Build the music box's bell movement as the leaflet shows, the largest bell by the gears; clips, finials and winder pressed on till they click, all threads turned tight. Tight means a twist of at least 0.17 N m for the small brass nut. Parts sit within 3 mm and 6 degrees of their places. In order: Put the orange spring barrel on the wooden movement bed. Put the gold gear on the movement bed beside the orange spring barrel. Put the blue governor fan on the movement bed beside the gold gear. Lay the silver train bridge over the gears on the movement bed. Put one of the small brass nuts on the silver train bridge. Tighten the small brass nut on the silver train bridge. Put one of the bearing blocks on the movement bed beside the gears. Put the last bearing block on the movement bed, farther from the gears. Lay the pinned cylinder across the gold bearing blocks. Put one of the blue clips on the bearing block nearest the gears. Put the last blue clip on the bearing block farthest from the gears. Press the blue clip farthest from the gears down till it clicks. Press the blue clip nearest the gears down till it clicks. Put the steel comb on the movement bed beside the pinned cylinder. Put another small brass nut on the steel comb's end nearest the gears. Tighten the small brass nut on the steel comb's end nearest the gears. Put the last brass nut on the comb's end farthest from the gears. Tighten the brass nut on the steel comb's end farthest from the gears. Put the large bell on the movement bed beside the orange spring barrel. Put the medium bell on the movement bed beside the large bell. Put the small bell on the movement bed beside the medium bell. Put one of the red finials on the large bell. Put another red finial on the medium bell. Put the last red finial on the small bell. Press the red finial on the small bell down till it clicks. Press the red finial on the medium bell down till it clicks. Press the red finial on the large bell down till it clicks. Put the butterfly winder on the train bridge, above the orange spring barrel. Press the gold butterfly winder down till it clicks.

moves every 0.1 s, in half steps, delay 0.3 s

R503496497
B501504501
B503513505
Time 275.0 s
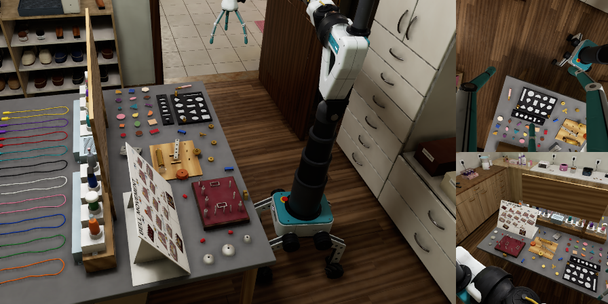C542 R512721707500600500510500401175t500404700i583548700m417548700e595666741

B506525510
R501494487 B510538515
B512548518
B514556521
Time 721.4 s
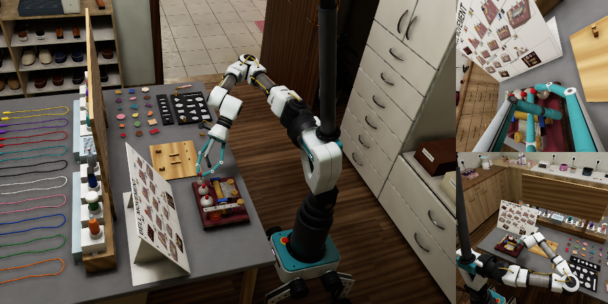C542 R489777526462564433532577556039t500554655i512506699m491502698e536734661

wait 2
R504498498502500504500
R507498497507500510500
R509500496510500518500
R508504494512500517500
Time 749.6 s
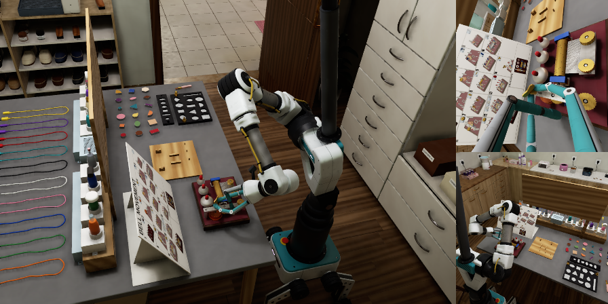C542 R505777489424562520560578483037t500553654i511504698m490503699e518680535

hold
hold
hold
R504500500
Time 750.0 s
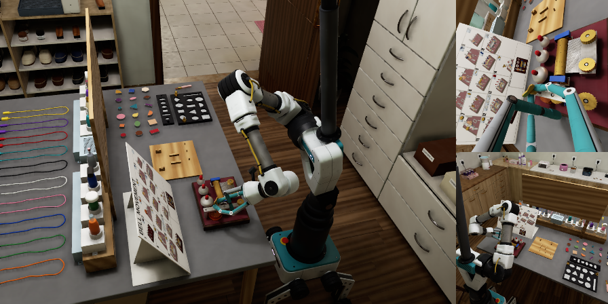C542 R505778489424562520560579484037t500553654i511504698m490503699e518681533

hold
hold
R502498499
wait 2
R502500499
R504502498
R504506498
R504508498
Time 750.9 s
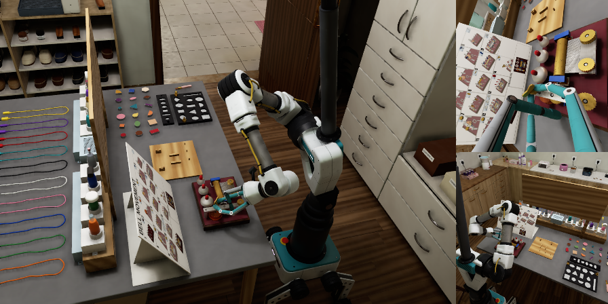C542 R505778489424562520560579484037t500553654i511504698m490503699e518681533

R504510498
R502510499
hold
R502502499
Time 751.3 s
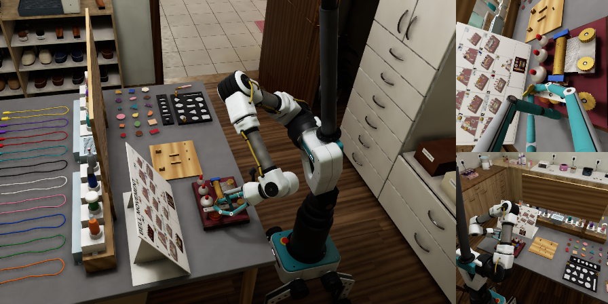C542 R505779489424562520560579484037t500553654i511504698m490503699e518682533

R504500498
hold
hold
hold
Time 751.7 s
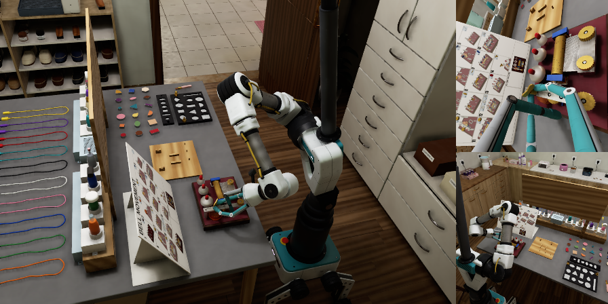C542 R505781489424562520560579484037t500553654i511504698m490503699e518683532

Ri505503499m495503499
hold
hold
Ri507504501m493504501
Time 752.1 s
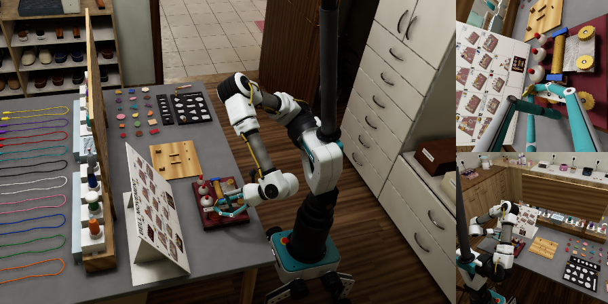C542 R505781489424562520560579484038t500553654i511504698m490503699e518683532

Ri505504501m496503501
Ri503504502m498503502
hold
Rm501501501
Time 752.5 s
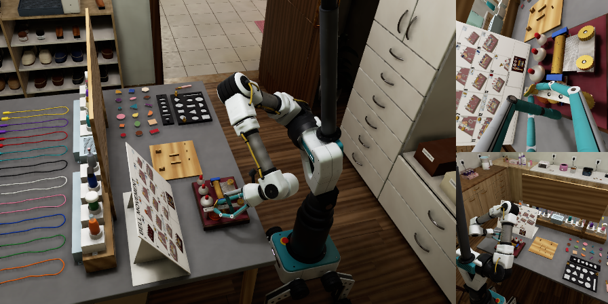C542 R505781489424562520560579484048t500553654i518508698m483507698e518683532

hold
Rm501500500
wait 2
R516486496
R527474493
R531462491
R524460494
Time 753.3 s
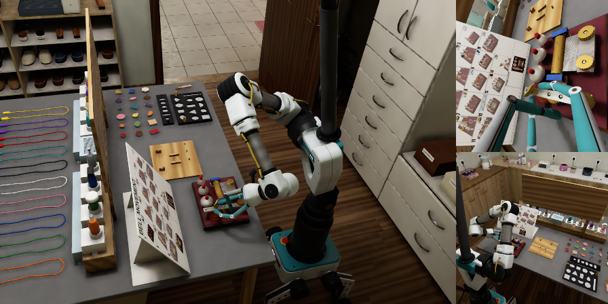C542 R505781489424562520560579484051t500553654i519511700m483510700e518683532

R514470496
hold
hold
hold
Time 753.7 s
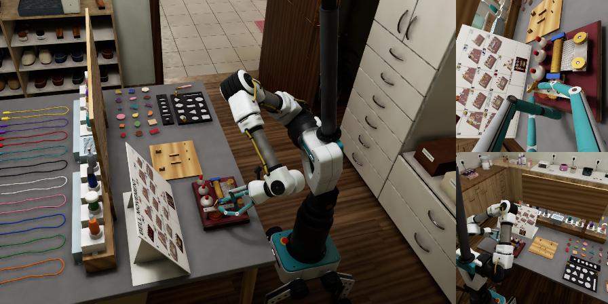C542 R510775488424562520560578484051t500553654i519511700m483510700e520680532

hold
R498494501495500489500t500439543i495497500m502499500
R492492501491502473500t500441542i496497500
R484488504483504455500
R479486507479508440500t500476508
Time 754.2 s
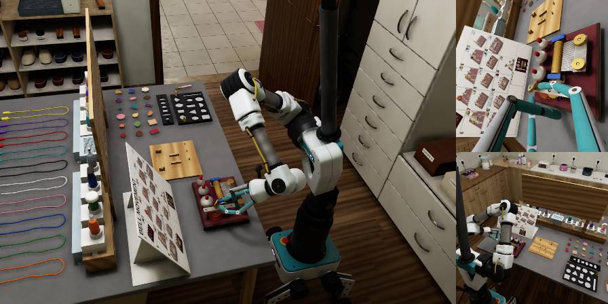C542 R510774488424562520560578484050t500552656i519511700m483510700e520679532

R475484508475508430500
R473486507475510426500
R473488507476510428500t500498500
R475490507477510431500
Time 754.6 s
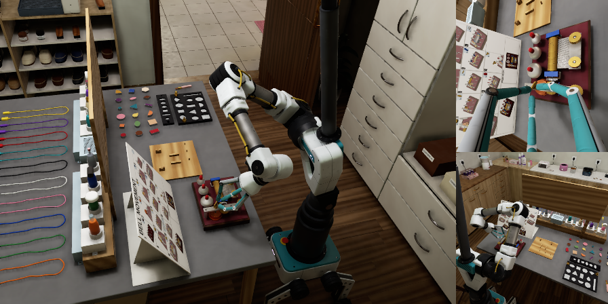C542 R509773488445582515578557475019t500488698i516508700m485509700e510682547

R478492505482508442500
R484492503486506458500
R493496499493504475500
hold
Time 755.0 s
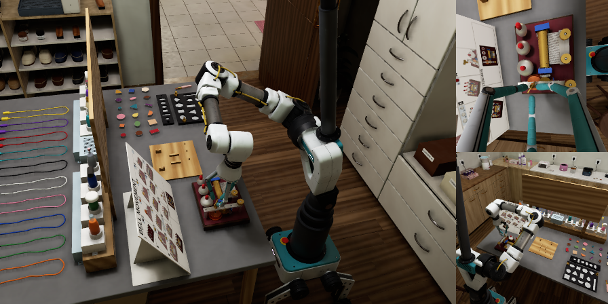C542 R506773489485599504592515465022t500483699i515508700m485509700e497695570

hold
hold
hold
R502510499
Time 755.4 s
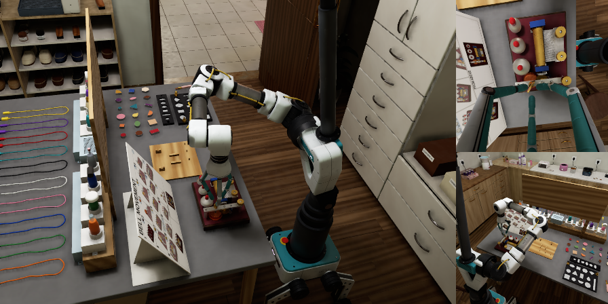C542 R506772489501600500593499462022t500483699i515508700m485509700e493703577

R502522499
R502530499501500502500e496510506
R502530499
R502520499
hold
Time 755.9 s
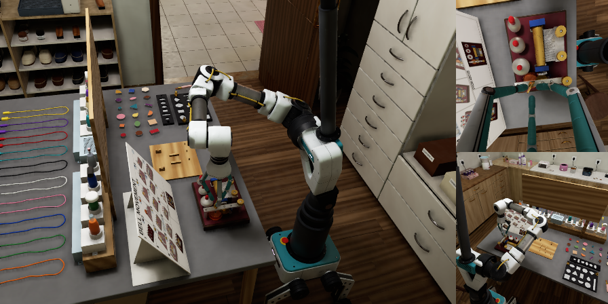C542 R506774489501600500593499462022t500483699i515508700m485509700e493704577

hold
hold
hold
Rt500505500i495498500m505498500
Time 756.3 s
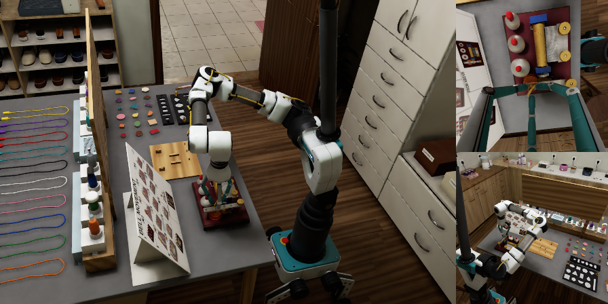C542 R505778489500600500593500462022t500483699i515508700m485509700e493704577

hold
Ri495498500m505497500
Rt500505500i495497500m505497500
Ri496497500m505497500
Rt500505500i496497500m505497500
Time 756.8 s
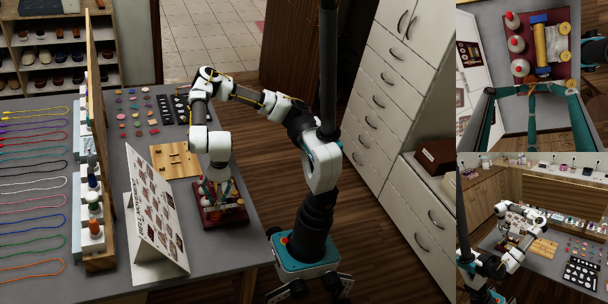C542 R505778489500600500593500462017t500485699i513508700m487508700e493704577

Rt500499500i495497500m505497500
Rm500499500
Rt500507497i492495496m508495496
Rt500510497i492495495m510494495
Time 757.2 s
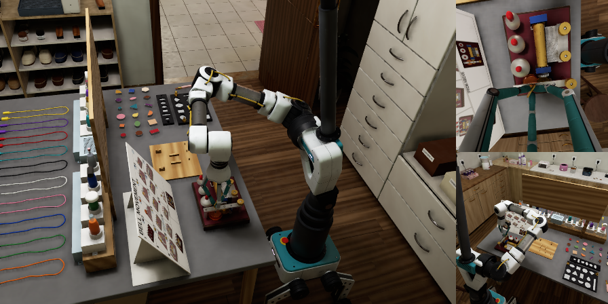C542 R505778489500600500593500462006t500490700i508505700m493505700e493704577

Ri492495495
Rt500509497i490494495m510493495
Rt500509497i489492495m512492495
Rt500510497i488492495m513491494
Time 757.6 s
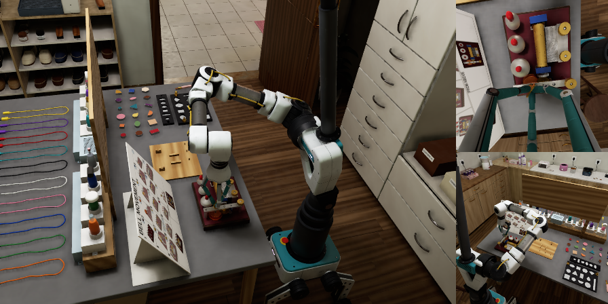C542 R505778489500600500593500462001t500491699i505503699m495503699e493704577

Rt500512496i487491494m514491494
Rt500513495i485491493m515490493
R502498499500498500500t500514495i484490492m517490492
R502498499500488500500t500515494i483489491m518489491
